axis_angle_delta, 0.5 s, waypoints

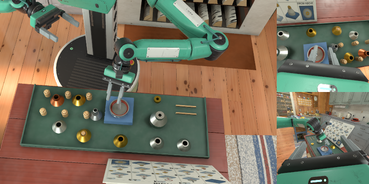R 408 39 317, 35 93 -7, 91 -32 25, 110. L 548 260 143, 60 -5 -80, -10 -99 -1, 33. Base. Camera 1094 404 1233, -48 -5 -88, -22 97 7

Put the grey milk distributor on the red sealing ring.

right position: 0.0 0.0 0.0; rotation: -0.24 0.92 0.31 0.1
left position: 3.1 -6.8 -5.5; rotation: -0.37 0.90 -0.24 2.1
base: 0.0 0.0 0.0
